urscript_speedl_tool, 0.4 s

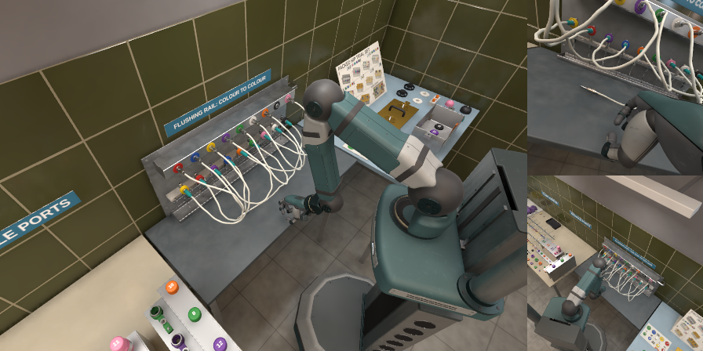R 90 935 604, -31 94 -15, -52 -3 85, 7, tips 18 31 107, 18 63 108, 7 44 75. Base. Camera 983, 1 75 66, 100 -1 0

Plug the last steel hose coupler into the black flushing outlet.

speedl(in_tool([0.037, 0.036, 0.054, -0.55, 0.17, -0.40]), a=5)
rq_move(235)
set_thumb([0.000, 0.000, 0.000])
set_index([0.000, 0.000, 0.000])
set_middle([0.000, 0.000, 0.000])
set_base([0.000, 0.000, 0.000])
